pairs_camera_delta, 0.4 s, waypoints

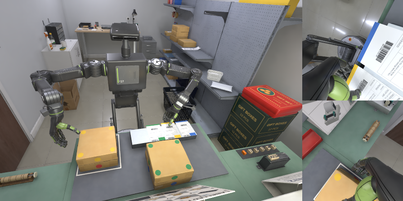R -402 190 748, 64 67 39, -74 68 5, 80, tips 15 -1 125, 21 94 126, 4 94 126, -13 95 122, -27 96 107. L 129 168 1084, -43 90 -3, 11 1 -99, 35, tips 15 -22 125, 21 -72 125, 4 -72 125, -13 -72 122, -28 -75 109. Base. Camera 1612, 6 -82 -57

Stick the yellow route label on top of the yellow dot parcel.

R: position x=+0 y=+0 z=+0 grip=-1 thumb thumb_x=+0 thumb_y=+0 thumb_z=+0 index index_x=+0 index_y=+0 index_z=+0 middle middle_x=+0 middle_y=+0 middle_z=+0 ring ring_x=+0 ring_y=+0 ring_z=+0 little little_x=+0 little_y=+0 little_z=+0 | L: position x=-1 y=-6 z=+1 rotation rx=-0.1 ry=+0.0 rz=-0.1 grip=-26 thumb thumb_x=+0 thumb_y=-14 thumb_z=+0 index index_x=+0 index_y=+14 index_z=+0 middle middle_x=+0 middle_y=+12 middle_z=+0 ring ring_x=+0 ring_y=+14 ring_z=+0 little little_x=+0 little_y=+13 little_z=+0 | base forward=+0 left=+0 turn_left=+0.0
